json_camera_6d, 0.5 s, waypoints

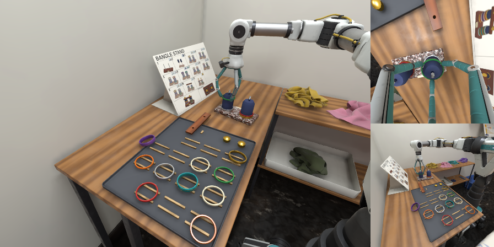R 214 -134 905, -1 83 56, -13 -56 82, 60, tips 0 -35 199, 32 18 199, -32 18 199. Camera 485, 1 -83 -56
{"arm": {"position": [0.214, -0.134, 0.905], "rotation": [-0.991, 0.067, -0.114, -0.132, -0.558, 0.819], "gripper": 0.060, "thumb": [0.000, -0.035, 0.199], "index": [0.032, 0.018, 0.199], "middle": [-0.032, 0.018, 0.199]}}

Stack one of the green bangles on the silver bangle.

{"arm": {"position": [0.214, -0.090, 0.935], "rotation": [-0.990, 0.068, -0.125, -0.141, -0.558, 0.817], "gripper": 0.059, "thumb": [0.000, -0.036, 0.199], "index": [0.033, 0.018, 0.199], "middle": [-0.033, 0.018, 0.199]}}
